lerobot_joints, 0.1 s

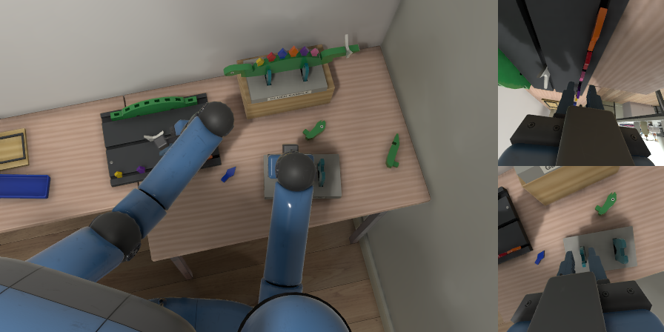R joints 4 -1 116 3 -91 -7, 502 -235 106, 40 3 -92, 6 -100 0, 28. L joints -32 33 56 -25 -113 -47, 510 45 62, -14 54 -83, -97 -26 -1, 26. Torso joints 711. Base. Camera 79 -159 1336, 32 1 -95, 5 -100 1
{"right_j1.pos": 4.4, "right_j2.pos": -1.1, "right_j3.pos": 115.7, "right_j4.pos": 3.3, "right_j5.pos": -91.2, "right_j6.pos": -7.2, "right_grip.pos": 30, "left_j1.pos": -32.4, "left_j2.pos": 33.0, "left_j3.pos": 55.5, "left_j4.pos": -24.7, "left_j5.pos": -112.8, "left_j6.pos": -47.1, "left_grip.pos": 28, "t1.pos": 711.5, "forward.pos": 0.0, "left.pos": 0.0, "turn_left.pos": 0.0}

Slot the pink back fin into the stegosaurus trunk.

{"right_j1.pos": 4.4, "right_j2.pos": -1.1, "right_j3.pos": 115.7, "right_j4.pos": 3.3, "right_j5.pos": -91.2, "right_j6.pos": -7.2, "right_grip.pos": 30, "left_j1.pos": -33.1, "left_j2.pos": 35.3, "left_j3.pos": 49.4, "left_j4.pos": -26.3, "left_j5.pos": -112.9, "left_j6.pos": -45.8, "left_grip.pos": 28, "t1.pos": 711.5, "forward.pos": 0.0, "left.pos": 0.1, "turn_left.pos": 0.0}
